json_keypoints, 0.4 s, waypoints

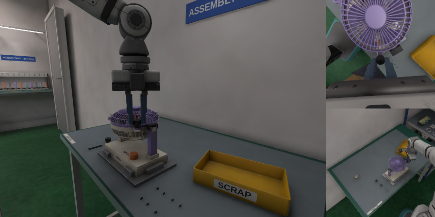R 400 -322 170, -1 0 -100, 71 -70 0, 21. Base. Camera 98 -593 275, 83 53 -19, 54 -84 1
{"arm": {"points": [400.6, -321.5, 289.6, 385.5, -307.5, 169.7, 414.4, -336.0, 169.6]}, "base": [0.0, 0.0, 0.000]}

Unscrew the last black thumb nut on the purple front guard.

{"arm": {"points": [403.4, -323.8, 290.4, 377.6, -322.8, 170.5, 428.2, -324.8, 170.3]}}
